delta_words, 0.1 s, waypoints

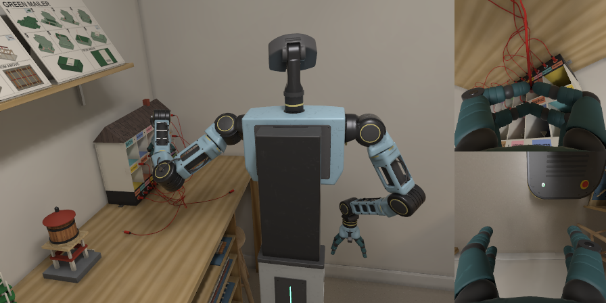R 445 1023 1321, 0 100 0, -96 0 27, 112, tips 19 -66 131, 19 66 131, -19 66 131, -19 -66 131. L -353 594 1534, -21 91 36, -85 0 -52, 2, tips 19 10 107, 19 -8 107, -19 -5 110, -19 4 110. Base. Camera 1681, -3 36 93, 100 8 0

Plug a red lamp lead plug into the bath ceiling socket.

R away 1m500500500r500500500 L left 25 up 63 away 23 tipaway 5 ccw 15 tipleft 4 close 2t500489491i500517484m500521478r500479478 B500500500
